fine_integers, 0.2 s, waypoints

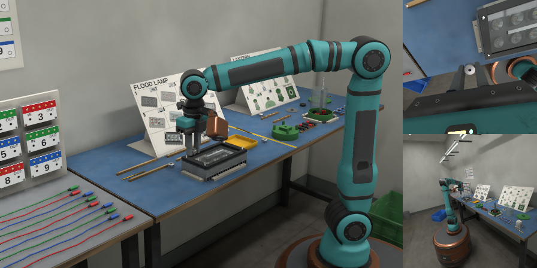R 451 400 128, 0 1 -100, -7 -100 -1, 23. Base. Camera -512 1446 730, 62 -70 -36, -75 -66 1
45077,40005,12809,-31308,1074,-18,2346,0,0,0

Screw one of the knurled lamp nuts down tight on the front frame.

44610,35445,12591,-30898,-5886,34,46,-2,17,1
